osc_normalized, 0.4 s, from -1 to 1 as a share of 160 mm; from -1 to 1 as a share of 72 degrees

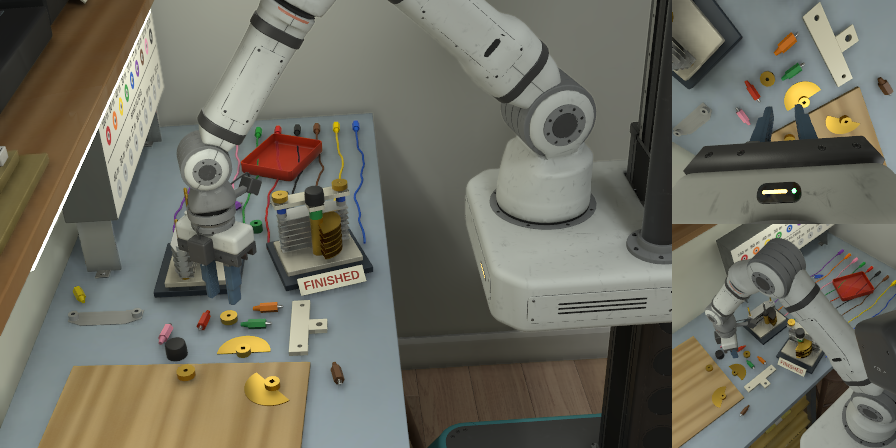R 565 115 90, 0 1 -100, -84 55 0, 30. Base. Camera 374 1312 924, 1 -85 -52, -100 3 -6

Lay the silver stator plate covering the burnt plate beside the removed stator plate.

[0.226, -0.395, 0.320, -0.004, -0.001, -0.357, 0.45, 0.000, 0.000, 0.000]
